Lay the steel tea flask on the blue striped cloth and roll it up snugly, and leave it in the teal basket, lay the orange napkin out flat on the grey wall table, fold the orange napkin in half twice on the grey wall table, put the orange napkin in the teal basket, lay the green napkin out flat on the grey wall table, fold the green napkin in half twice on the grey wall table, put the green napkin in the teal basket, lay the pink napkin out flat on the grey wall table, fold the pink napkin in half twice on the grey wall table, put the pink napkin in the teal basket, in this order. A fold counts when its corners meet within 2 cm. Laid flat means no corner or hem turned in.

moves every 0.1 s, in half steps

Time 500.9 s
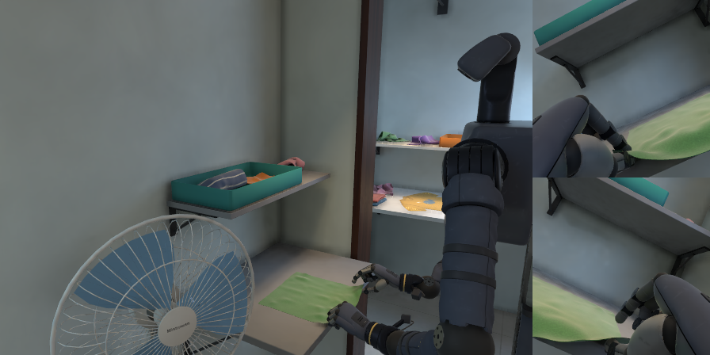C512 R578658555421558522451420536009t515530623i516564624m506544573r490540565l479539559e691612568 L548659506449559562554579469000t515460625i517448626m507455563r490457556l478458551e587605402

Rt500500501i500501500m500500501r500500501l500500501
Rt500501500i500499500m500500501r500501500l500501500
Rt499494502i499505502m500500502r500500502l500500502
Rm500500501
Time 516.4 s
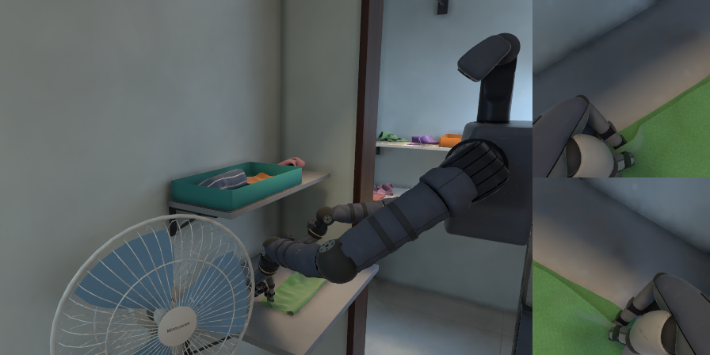C512 R532658586505595469413520546000t516543625i517554626m506545563r490543556l478542551e631596590 L502658535530595508578480440000t515460625i516448626m507455563r490457556l478458551e540586446

R494508504 L495506502498500499500
L497502503
R500500500498500499500
hold
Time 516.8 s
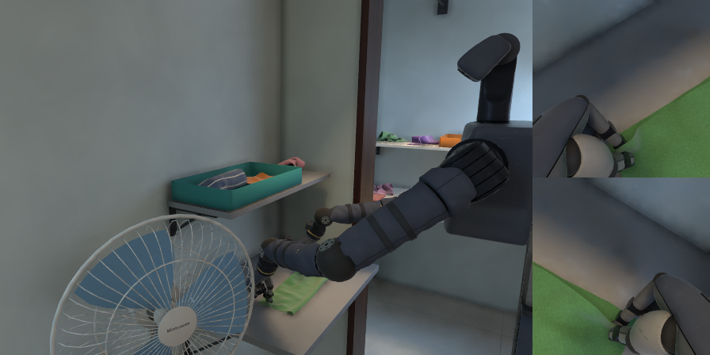C512 R531659586506595469413520545000t516544625i517554626m506545563r490543556l478542551e629595590 L501659536531595508578480440000t515460625i516448626m507455563r490457556l478458551e540586448

hold
L501500498
hold
hold
hold
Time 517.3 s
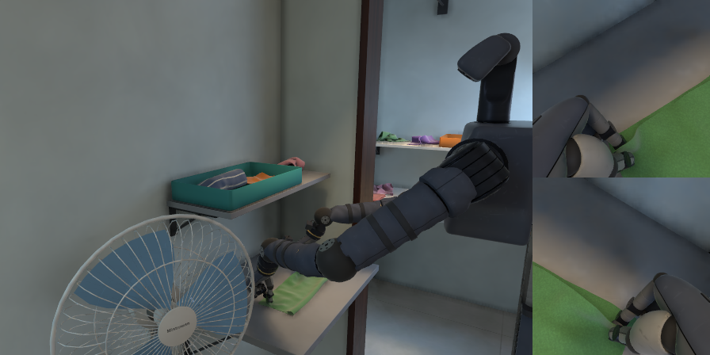C512 R531659586506595469413520545000t516544625i517554626m506545563r490543556l478542551e629595590 L501659536531595508578480440000t515460625i516448626m507455563r490457556l478458551e540586448

R498502499502500501500 L500502500
R494502500503502503500 L500502500502500501500
R496502500 L502502501503500503500
R500502500501502503500
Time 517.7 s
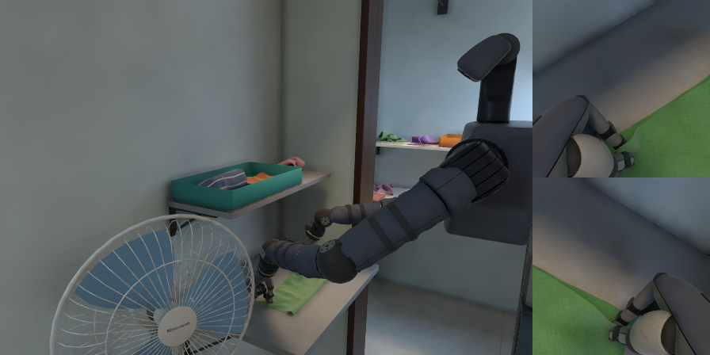C512 R530659586504595470413518546000t516543625i517554626m506545563r490543556l478542551e629596589 L501659536529595509578482440000t515460625i516448626m507455563r490457556l478458551e540587447

L500500500501500503500
R499502502501500503500 L497500501t501486495
R489502506t500507497i500490496m500500502r500499502l500499501 L491502507t501492497i501507498m500500502r500501502l500501501
R481504510t500502499i500495498m500499507r500498506l501499503 L484502513t500496498i500502499m500501507r500503506l501502505
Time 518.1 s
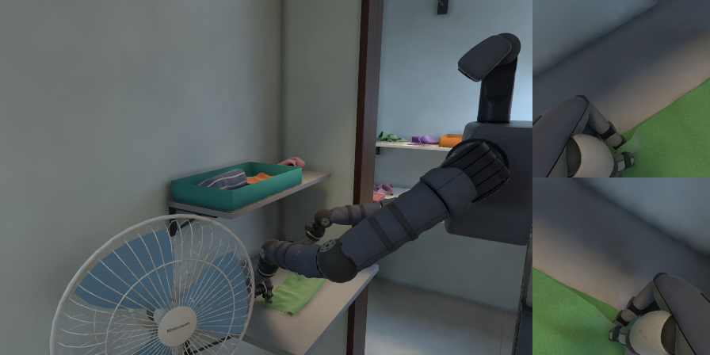C512 R529659587503596471413517547000t515543625i516555626m506545564r490542557l478541551e629596589 L500659537529595509578483440000t515460625i516448626m507456564r490457557l478459551e540587448

R482502508t500488499i499507499m500499507r500499506l501497506 L484502513t500509499i499489500m500501509r500502509l501502508
R489502506t500495499i500502499r500499508l501498507 L488502508t500501499i499495500m500500506r500501507
R492502505t500488499i499510499m500500506r500499505 L492502505t500509500i498488499m500500505r500500504
R492498505t500496500i499507500m500499504 L492500503t500502500i499493499m500500502l500500502
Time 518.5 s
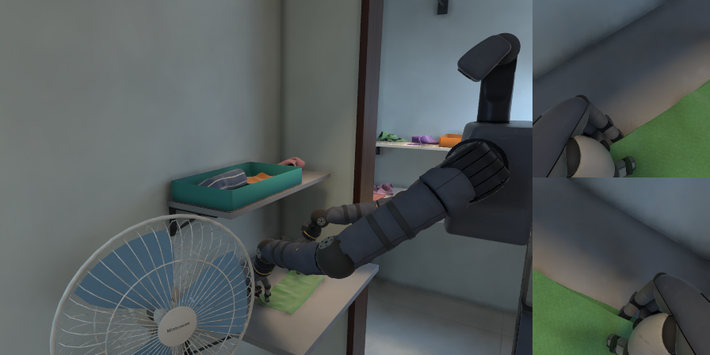C512 R526660589503596471413517547003t515533624i516559625m506543573r490540565l479539559e625594588 L497660539529595509578482440003t515467624i516441625m507456573r490459565l479461559e540587452

R496494505t500489500i498516500m500500502l500500501 L495494502t500510500i499484498m500500502r500501501
R499488504t500496500i499510500m500500501r500500501 L496488499t500504500i499490499
R500484504t500489500i499511500 L497484497t500511500i500489500
R506482502502500501500t500486500i500511500 L500480496501498503500t500515500i500489501
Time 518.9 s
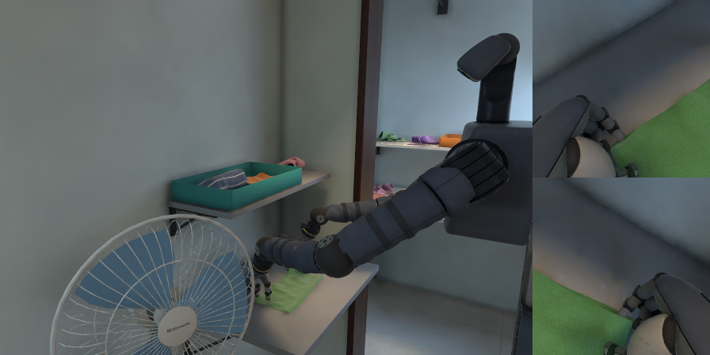C512 R526657590503596471413517547020t515524624i515573625m506543574r490540566l478539559e625594588 L496657539528595509578483440019t515475624i515427624m507456574r490460566l478461560e539586451

R520472493505502504500i500509501e530500522 L514470486502498505500i500491501
R533460481507502505500e549506528 L530460477503498508500i500495501
R539454477508502507500e553510525 L536456473505498510500
R539454477508502507500 L539456472504498512500e498490439
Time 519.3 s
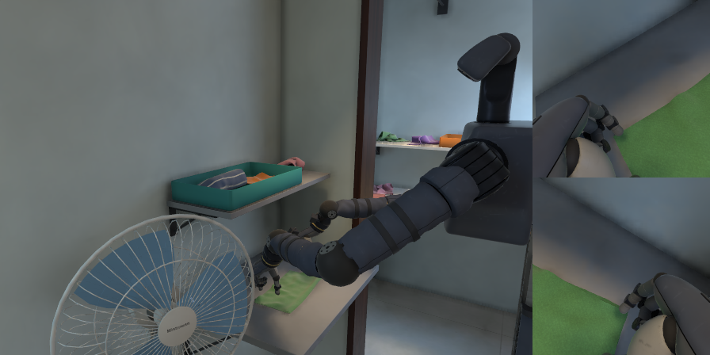C512 R533648586497597476413509549033t515514624i515581626m506543575r490540566l478539559e634595593 L502648534521597513580490441034t515486624i515419625m507456574r490460566l478461560e539585440

R539456477508502507500 L536454473503498510500
R538458478508502507500 L536458473503498510500
R538456478508502507500 L535456475503498510500
R537458478509502505500 L535458477503498510500
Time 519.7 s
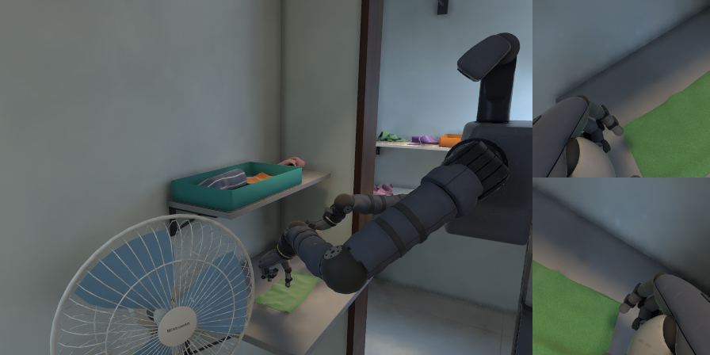C512 R541639581491598483414501551034t515513624i515581626m506543575r490540566l478539559e644596597 L510638528512598515582498443034t515486624i515419625m507456574r490460566l478461560e539583428

R522474487 L521474485
hold
R497502501
hold
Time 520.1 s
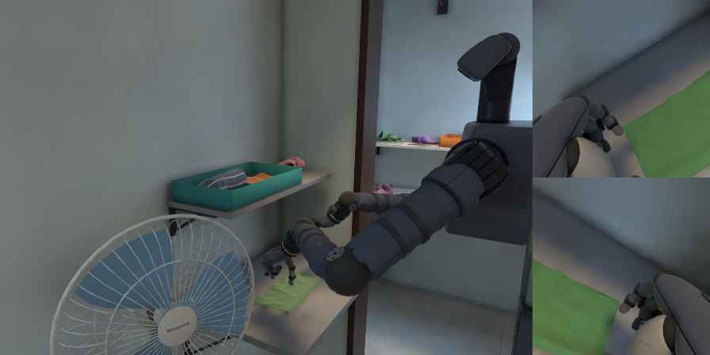C512 R543637580491598484414500551034t515513624i515581626m506543575r490540566l478539559e647596597 L511637527511598515582500443034t515487624i515419625m507456574r490460566l478461560e540582425

hold
R503498499499500502500
L503498499
hold
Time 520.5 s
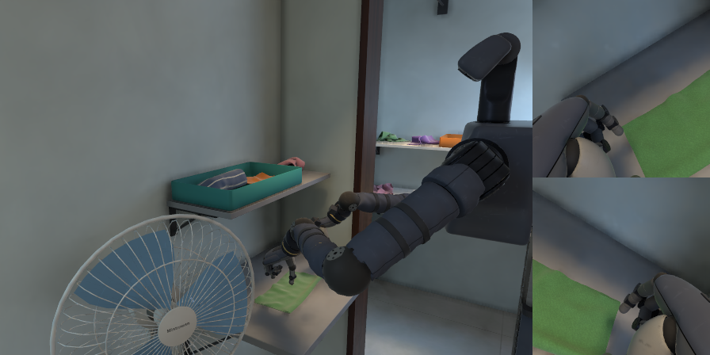C512 R543636580490598484414500551034t515513624i515581626m506543575r490540566l478539559e647596597 L512636527511598516582500443034t515487624i515419625m507456574r490460566l478461560e540582425

L502500501
hold
R500500500
hold
R498500499502496501500
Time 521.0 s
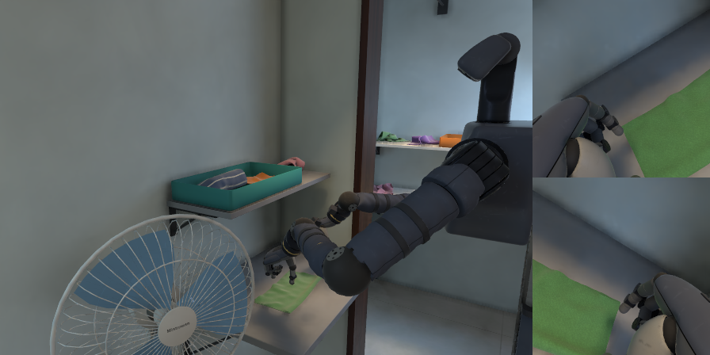C512 R543637580490598484414500551034t515513624i515581626m506543575r490540566l478539559e647596597 L512636527511598515582500443034t515487624i515419625m507456574r490460566l478461560e540582425

R494500498504490501500 L500500500500502500500
R491502495506482502500 L500502500498504499500
R488504493507472503500 L497506501497506497500
R484506492509468504500 L499508502497506497500
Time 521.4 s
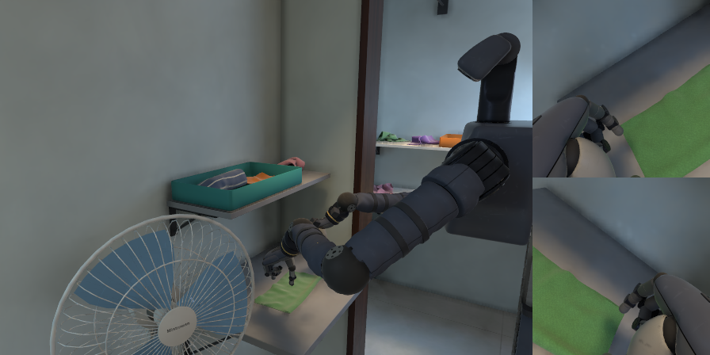C512 R541637579491599488407496536034t515513624i515581626m506543575r490540566l478539559e646595598 L512637527513598514580498440034t515487624i515419625m507456574r490460566l478461560e539582426

R483508493511468504500 L501512503497506497500
R483512493510468506500 L501516503497506497500
R482514495509468505500 L501516503496506499500
R483516493509466504500 L501520503496506499500
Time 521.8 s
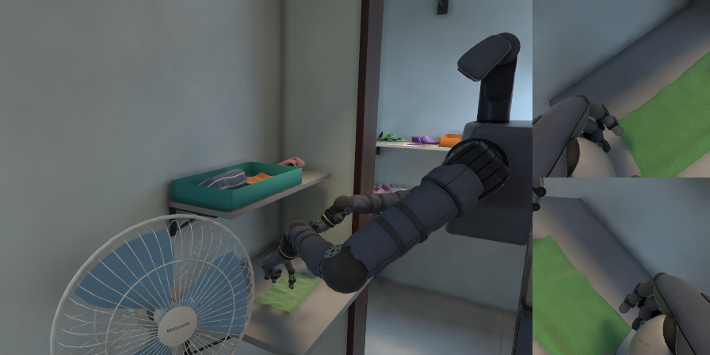C512 R537640578490599493401491511034t515513624i515581626m506543575r490540566l478539559e644593600 L512641527515598510577494436034t515487624i515419625m507456574r490460566l478461560e539582427

R482518495509466504500 L501522503497508497500
R482522495509468505500 L501524503497508497500
R482522495509468505500 L501524503499506497500
R482522497510468506500 L500526504499506497500
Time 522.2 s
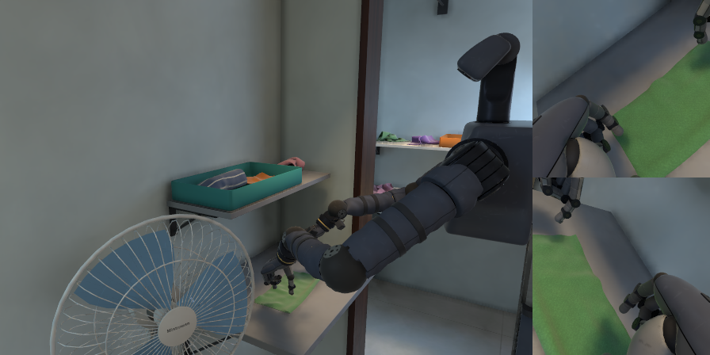C512 R532645577488599498402487485034t515513624i515581626m506543575r490540566l478539559e640590601 L512646528518598508573492433034t515487624i515419625m507456574r490460566l478461560e539583429

R481524499510468506500 L503528503496506499500
R483530500509468505500 L503530503
R483540500506468507500 L503536503
R485540501504472506500 L503536503
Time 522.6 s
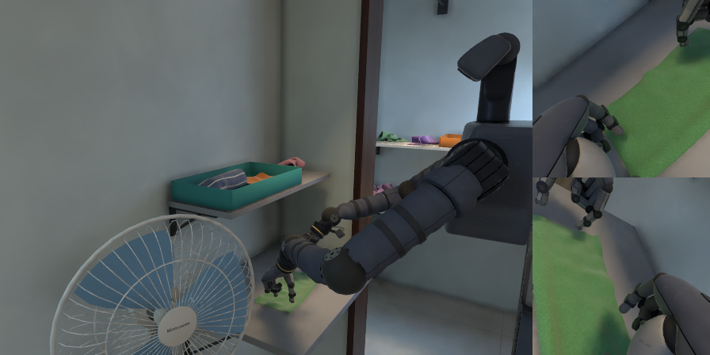C512 R528653577483599500409485461034t515513624i515581626m506543575r490540566l478539559e634587600 L513654529519598506572490431034t515487624i515419625m507456574r490460566l478461560e540585432

R487530501504480506500e476498489 L501528503
R491518501502488505500e486498492 L501516503
R497508501501494503500 L502506501
hold
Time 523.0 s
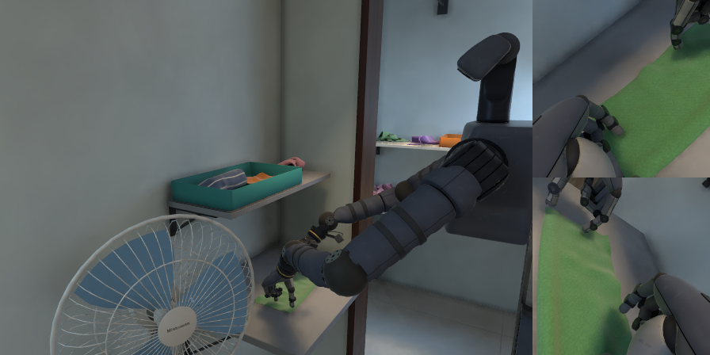C512 R526656577481598500413483454034t515513624i515581626m506543575r490540566l478539559e630587598 L513657529519598506572490431034t515487624i515419625m507456574r490460566l478461560e541587434

hold
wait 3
L497500501
hold
hold
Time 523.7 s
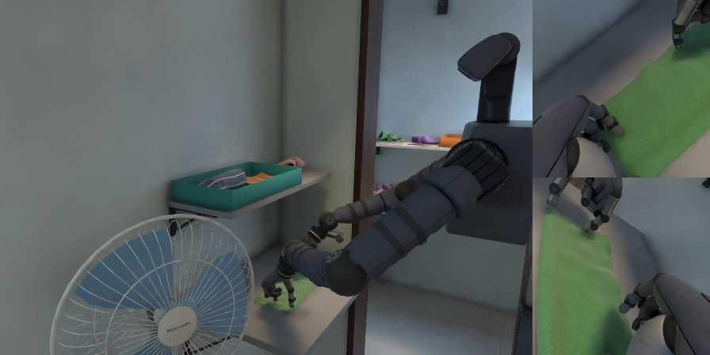C512 R527656577481598500413483454034t515513624i515581626m506543575r490540566l478539559e630587598 L513657529519598506572490431034t515487624i515419625m507456574r490460566l478461560e541587434

hold
R500502500 L502502501
R500504500 L502504501
R501506498 L500506500
R500508500 L500506500
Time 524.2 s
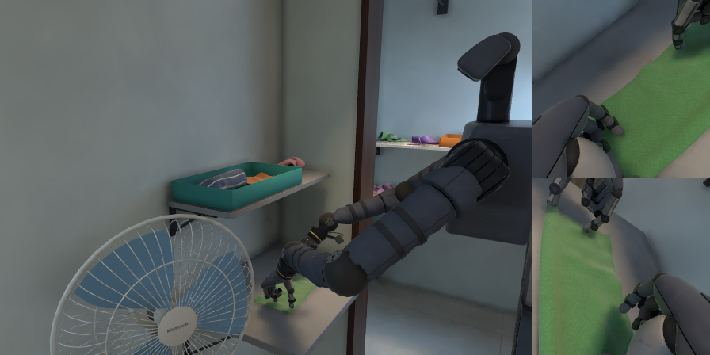C512 R527657577481598500413483454034t515513624i515581626m506543575r490540566l478539559e630588598 L513658529519598506572490431034t515487624i515419625m507456574r490460566l478461560e542587434

R500508500 L501506498
R500506500 L501508498
R500506500
L500502500
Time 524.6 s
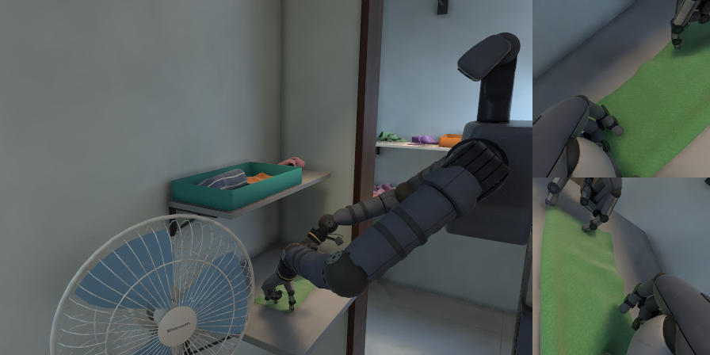C512 R527658578481598500413483454034t515513624i515581626m506543575r490540566l478539559e630588597 L513659529519598506572490431034t515487624i515419625m507456574r490460566l478461560e542588434

hold
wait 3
L499502502
L499506502
R501504498 L502506501
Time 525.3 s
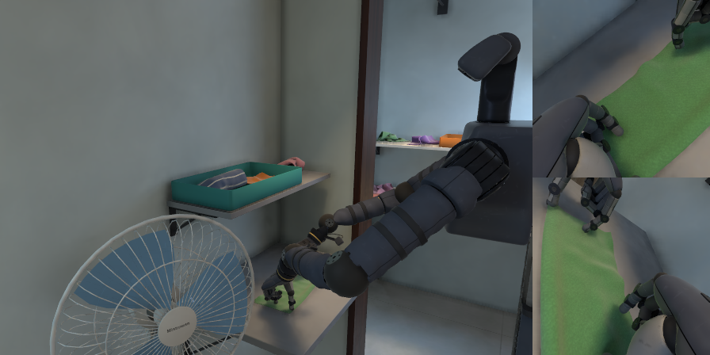C512 R527658578481598500413483454034t515514624i515581626m506543575r490540566l478539559e630588597 L513659529519598506572491431033t515487624i515421625m507456574r490460566l478461560e542588435

L504508500
R498504499 L508508497499500497500
R495504502 L514508492
R495504502t501499501 L520508488
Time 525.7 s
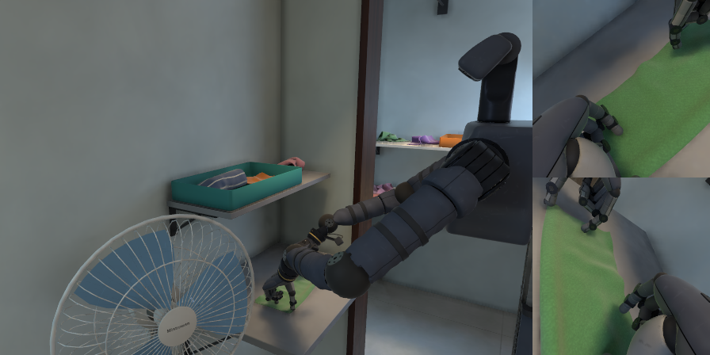C512 R526659578481598500413483454034t515513624i515581626m506543575r490540566l478539559e629588597 L514659529519598507572491431034t515487624i515419625m507456574r490460566l478461560e542588434

R493504502 L523508485
R490504503 L525506484
R490504503t500501500 L527506487
R491504501 L527506487i500502500
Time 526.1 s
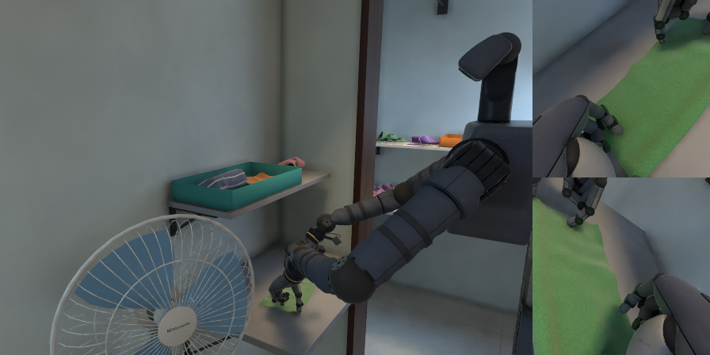C512 R525658578481598500413483454035t516512625i515581626m506543575r490540566l478539559e628588596 L519659526519598507572491431034t515487624i515418625m507456574r490460566l478461560e544589430

R491504501 L527506487i500503500
R492504499t500502500 L528506487
R490502498 L528506489
R490502498 L528506489
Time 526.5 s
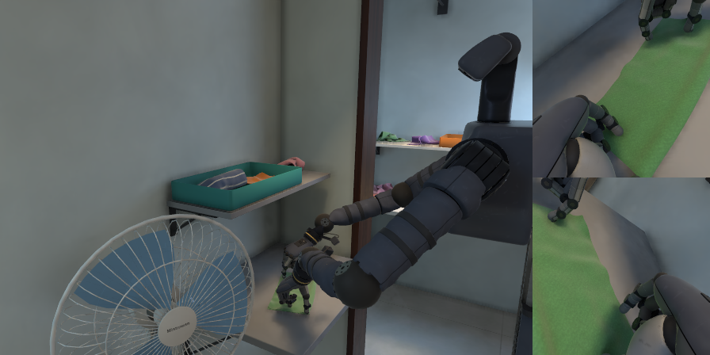C512 R523658578481598500413483454034t515513625i515581626m506543575r490540566l478539559e626588594 L525659524519598507572491431034t515487624i515420625m507456574r490460566l478461560e546590426

R490502498 L528506489
R491502496 L528506489
R490502494t499501499 L529506492
R489502496t500501499 L529506492
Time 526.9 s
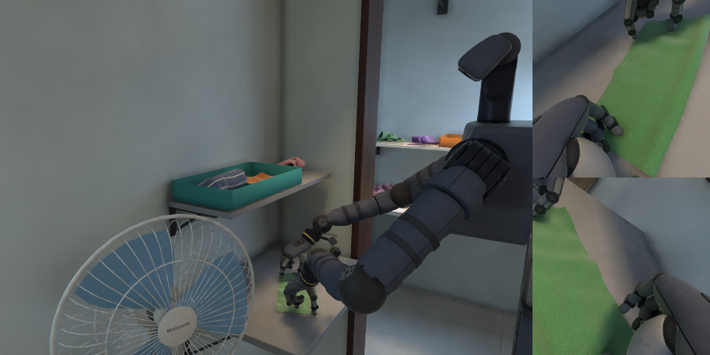C512 R521658577481598500413483454034t515513625i515581626m506543575r490540566l478539559e624588593 L530659522519598506572491431034t515487624i515420625m507456574r490460566l478461560e547591424

R489500496 L529506492i501501501
R490500494 L529506492
R490500494 L530506495
R490502494 L528506494
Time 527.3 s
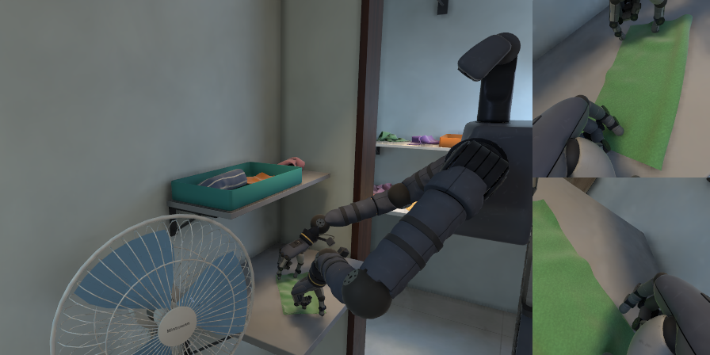C512 R519659576481598500413483454033t515514624i515581626m506543575r490540566l478539559e622588591 L536659521519598507572491431034t515487624i515419626m507456574r490460566l478461560e549592422

R490502492t500500501 L530506495i500502500
R491502490 L528506494
R489504489t500500501 L529506496
R491504490t501500500 L527504498
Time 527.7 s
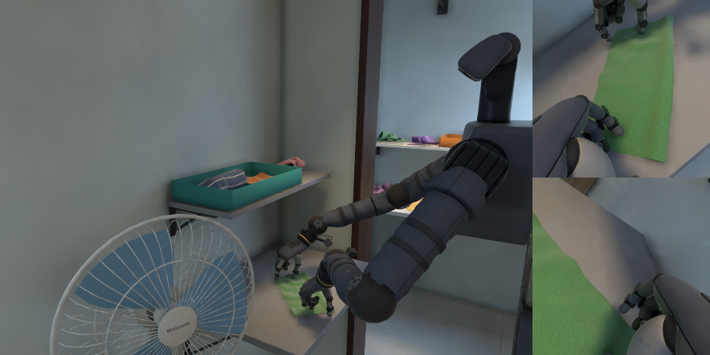C512 R516658574481598500413483454034t514513625i515581626m506543575r490540566l478539559e619588589 L542659521519598506572491431034t515487624i515420626m507456574r490460566l478461560e551594421

R491506490 L529504498
R492504488 L527504498i500501499
R492504486 L526504499
R492504486t502501500 L527504502
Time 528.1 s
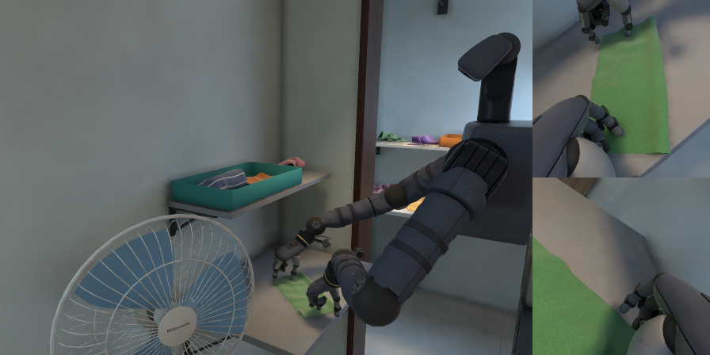C512 R514658571481598500413483454035t514512624i515581626m506543575r490540566l478539559e617588587 L547659520519598506572490431033t515487624i515421625m507456574r490460566l478461560e553596420

R492504486 L527502502
R493504484t502502500 L525502501
R493504484t502501500 L525502503i500499500
R493504484 L525504503
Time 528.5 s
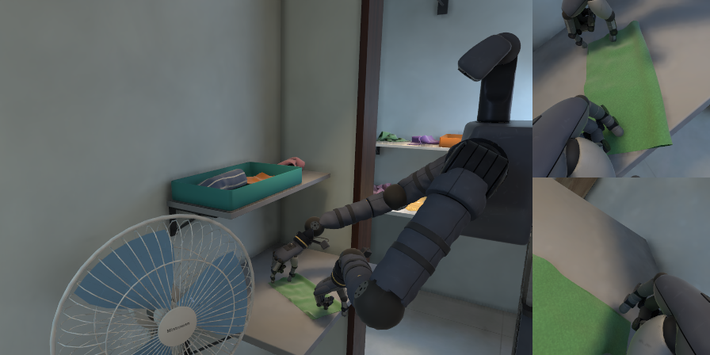C512 R513659568481598500413483454034t514513624i515581626m506543575r490540566l478539559e616588585 L553659521519598506572490431033t515487624i515421625m507456574r490460566l478461560e555597421

R493504484t502501501 L523504502
R493504484t503501501 L525502503i500500501
R496504483 L524502505i500500501
R496504483t503501500 L521504506
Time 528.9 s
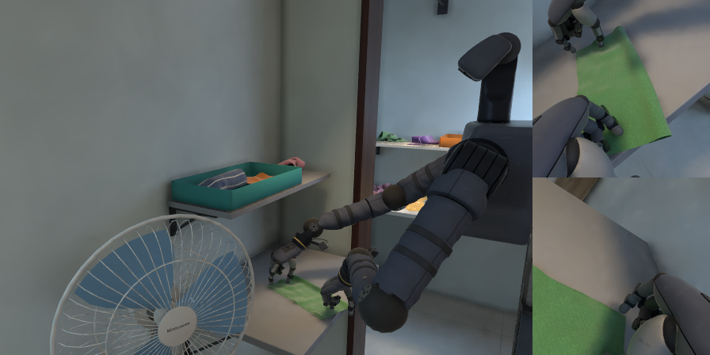C512 R511658565481598500413483454033t515514625i515581626m506543575r490540566l478539559e614588584 L558659522519598506572490431034t515487624i515419626m507456574r490460566l478461560e557599422

R496506481 L521504506
R496506481 L521504506
R497506480 L521504506
R497506480t502500500 L521504508
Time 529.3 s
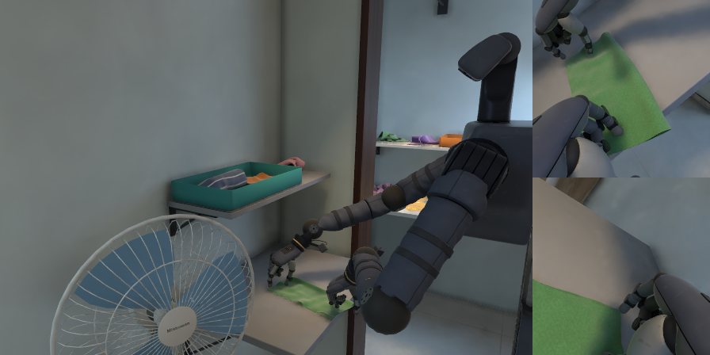C512 R510658561481598500413483454033t515514625i515581626m506543575r490540566l478539559e613588582 L562659523519598506572490431034t515487624i515419626m507456574r490460566l478461560e559601423

R497506480 L521504508
R498504478t502499500 L521504508
R498504478 L518504509
R498506482 L514504508i501501500
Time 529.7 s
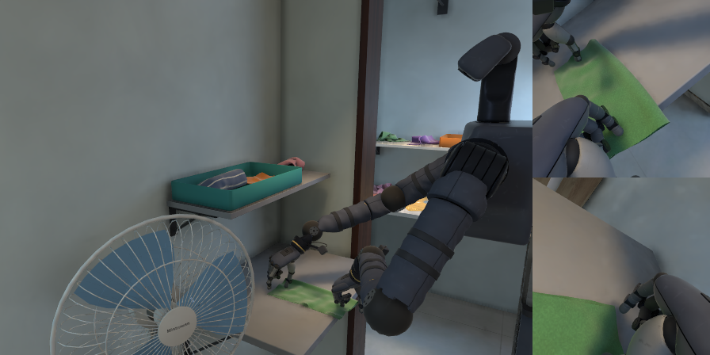C512 R510658557481598500413483454034t515514624i515581626m506543575r490540566l478539559e612588581 L566659525519598506572490431034t515487624i515420626m507456574r490460566l478461560e561604425

R501506487 L511504504
Rt502500500
hold
hold
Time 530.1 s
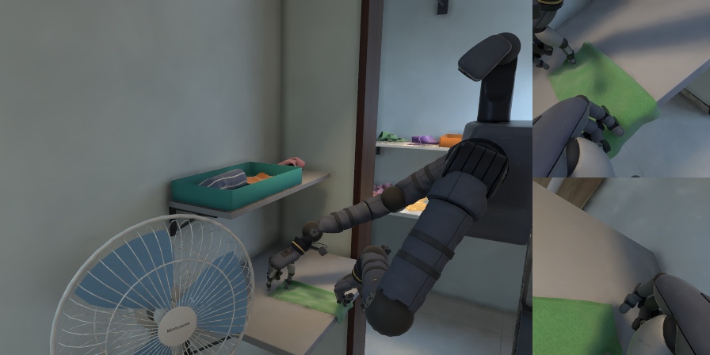C512 R509658555481598500413483454034t515513624i515581626m506543575r490540566l478539559e612588580 L568660526519598506572490431033t515487624i516421626m507456574r490460566l478461560e562604426

hold
Li499499500
hold
Li499498499
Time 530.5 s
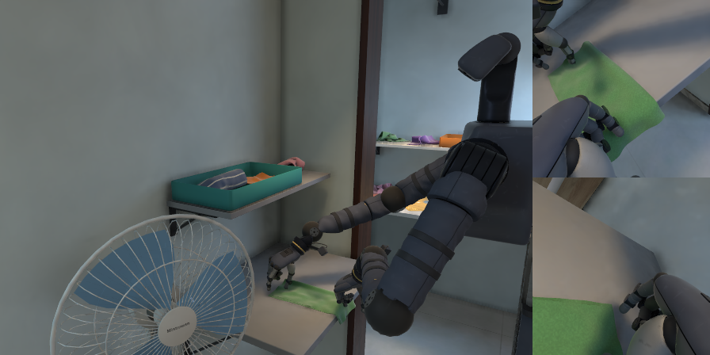C512 R509659555481598500413483454034t515513624i515581626m506543575r490540566l478539559e612588580 L568660526519598506572490431033t515487624i515421626m507456574r490460566l478461560e562604426

hold
hold
Li500498500
hold
Li500498501
Li500497501
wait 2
